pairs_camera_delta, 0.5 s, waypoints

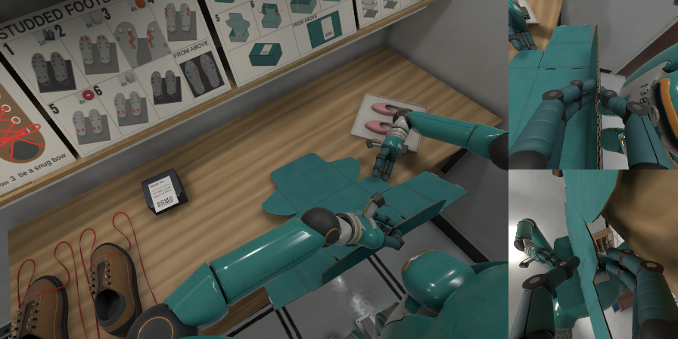R 384 24 843, -51 82 -25, 45 51 74, 38, tips 0 -28 146, 12 27 147, -12 27 147. L 313 138 611, 83 14 53, 40 51 -76, 0, tips 0 10 145, 12 -3 144, -12 -6 147. Base. Camera 1636, -10 -54 -84

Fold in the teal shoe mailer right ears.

R: position x=-10 y=+5 z=-2 rotation rx=+0.0 ry=+0.1 rz=+0.1 grip=-12 thumb thumb_x=+0 thumb_y=+7 thumb_z=+0 index index_x=+0 index_y=-6 index_z=+0 middle middle_x=+0 middle_y=-6 middle_z=+0 | L: position x=+0 y=+0 z=+0 rotation rx=-0.1 ry=+0.1 rz=+0.0 thumb thumb_x=+0 thumb_y=-22 thumb_z=-13 index index_x=+0 index_y=+16 index_z=-9 middle middle_x=+0 middle_y=+18 middle_z=-9 | base forward=+0 left=+0 turn_left=+0.0
